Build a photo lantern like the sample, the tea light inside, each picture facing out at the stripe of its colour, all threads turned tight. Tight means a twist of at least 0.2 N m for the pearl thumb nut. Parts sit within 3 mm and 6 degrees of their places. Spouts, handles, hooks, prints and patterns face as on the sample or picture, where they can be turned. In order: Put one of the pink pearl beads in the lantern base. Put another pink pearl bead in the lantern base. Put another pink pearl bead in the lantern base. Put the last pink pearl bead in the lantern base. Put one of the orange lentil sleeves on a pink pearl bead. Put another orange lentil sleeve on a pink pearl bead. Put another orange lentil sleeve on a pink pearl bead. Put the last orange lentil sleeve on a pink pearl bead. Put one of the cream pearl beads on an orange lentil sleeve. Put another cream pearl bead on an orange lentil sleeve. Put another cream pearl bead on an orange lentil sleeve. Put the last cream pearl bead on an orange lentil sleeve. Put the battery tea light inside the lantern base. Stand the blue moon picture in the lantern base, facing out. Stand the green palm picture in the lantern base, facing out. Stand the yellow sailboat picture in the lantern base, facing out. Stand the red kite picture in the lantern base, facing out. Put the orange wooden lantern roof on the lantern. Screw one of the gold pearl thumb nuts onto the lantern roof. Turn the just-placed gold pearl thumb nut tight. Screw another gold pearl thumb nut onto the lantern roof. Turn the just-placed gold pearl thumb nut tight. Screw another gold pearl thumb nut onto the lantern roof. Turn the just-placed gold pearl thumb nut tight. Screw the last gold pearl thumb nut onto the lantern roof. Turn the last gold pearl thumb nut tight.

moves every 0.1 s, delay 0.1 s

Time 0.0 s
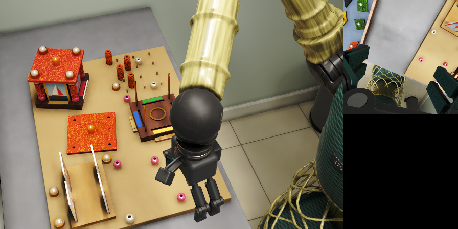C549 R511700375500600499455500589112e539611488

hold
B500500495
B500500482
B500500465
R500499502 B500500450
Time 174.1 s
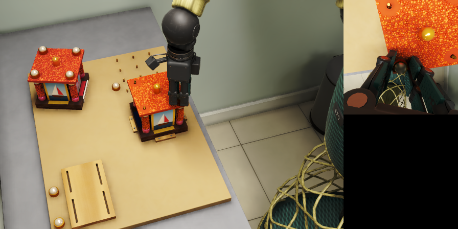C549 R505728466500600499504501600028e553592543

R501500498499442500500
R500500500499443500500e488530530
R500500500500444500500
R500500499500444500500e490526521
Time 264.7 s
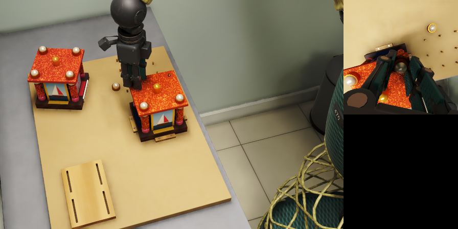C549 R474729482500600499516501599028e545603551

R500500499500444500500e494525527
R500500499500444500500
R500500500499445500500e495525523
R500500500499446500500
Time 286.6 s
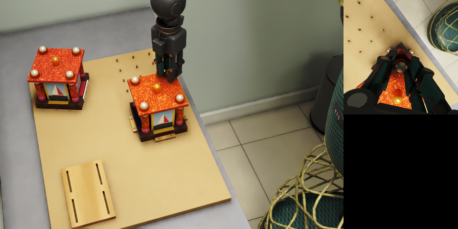C549 R498728489500600500581500442028e565579528

R501501501499453500500
R500501501499448500500e493520545
R500500499500445500500e492525549
R500500499500444500500
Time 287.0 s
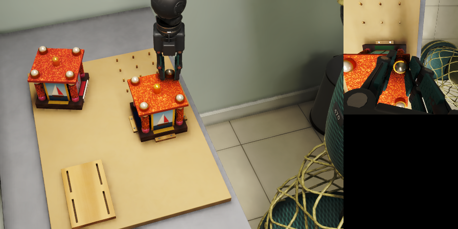C549 R498728490501600499599499512028e563585542

R500500500499444500500e493529544
R500500500499444500500e493531542
R500500500499444501500e494530538
R500500499500444500500e493529533
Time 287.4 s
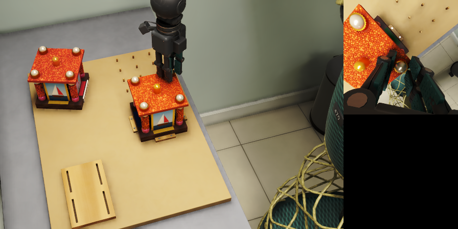C549 R498728490501600499557500582028e560597561

R500500499500444500500
R500501499500443500500e494528526
R501500500499444500500
R501500500499446500500e496525521
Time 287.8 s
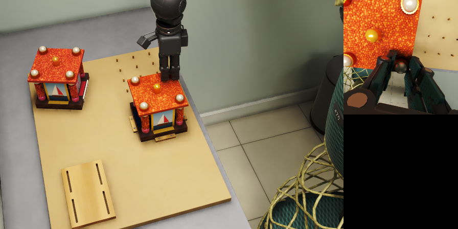C549 R498728490500600500477500597028e557609574

R500500499499447500500
R500500499500446500500e495522515
R500500499500446500500
R500500500499446501500e497520513
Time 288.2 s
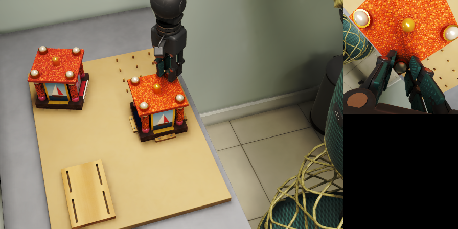C549 R498728490501600500414501550028e555619582

R500500500499447501500
R501500500500447500500e497518511
R501500499500446500500
R500500499499446500500e497517509
